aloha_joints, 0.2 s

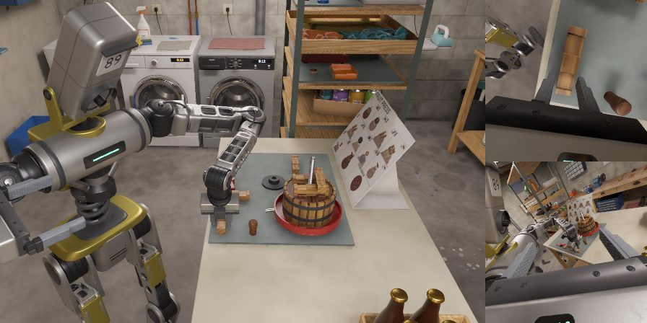R joints 32 45 21 118 -47 85 -8, 320 -214 413, 8 99 -7, 96 -9 -25, 110. L joints 69 60 -89 132 -104 97 -157, 273 241 37, -16 19 -97, 77 64 0, 37. Torso joints 480. Base. Camera 915 -430 836, -54 65 -53, 77 64 0
[1.201, 1.051, -1.556, 2.311, -1.818, 1.696, -2.736, 0.33, 0.560, 0.787, 0.365, 2.064, -0.827, 1.490, -0.146, 1.00, 0.480, 0.000, 0.000, 0.000]

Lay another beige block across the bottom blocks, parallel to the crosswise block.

[1.194, 1.052, -1.560, 2.310, -1.828, 1.690, -2.735, 0.33, 0.560, 0.787, 0.366, 2.064, -0.827, 1.490, -0.147, 1.00, 0.480, 0.000, 0.000, 0.000]
